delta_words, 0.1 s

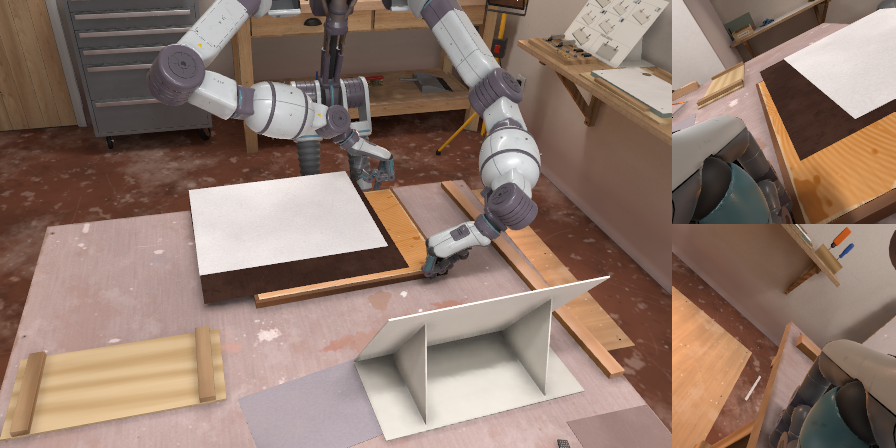R 141 898 1475, 13 97 -20, 98 -10 17, 0, tips 29 54 100, 27 56 152, 9 55 93. L 261 899 1077, -12 99 10, 96 9 28, 0, tips 30 -55 100, 25 -64 155, 8 -54 93. Base. Camera 1678, 1 57 82, 100 -2 0

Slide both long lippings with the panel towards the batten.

R right 1 up 1 near 14 tipnear 2t500501500i498506502m500500500 L left 3 down 3 away 8 tipaway 1 cw 1t500500500i501507498m500500500 B500500500
